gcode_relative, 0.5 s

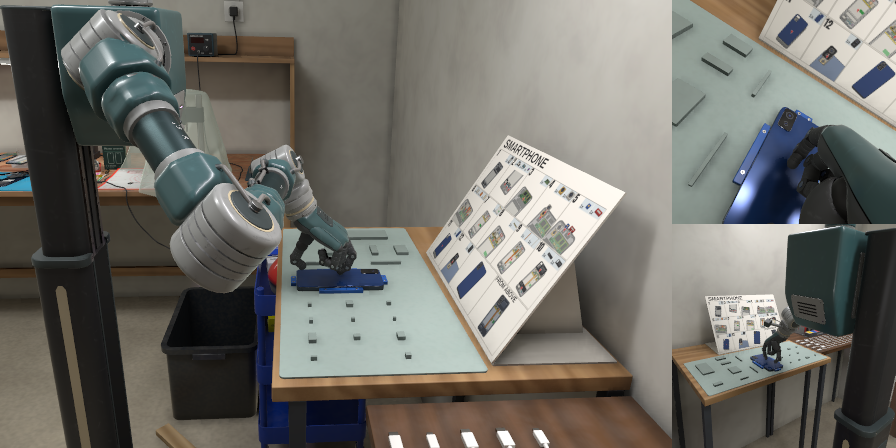R 368 -40 879, -13 14 -98, 99 -2 -14, 38, tips 15 11 114, 15 83 115, 6 44 74, -10 40 66, -22 39 59. Base. Camera 308 -979 1306, 9 94 -33, 100 -8 2

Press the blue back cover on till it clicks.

G91 G1 X-0.7 Y0.0 Z-19.3 A0.1 B1.7 C-0.5 S37.5
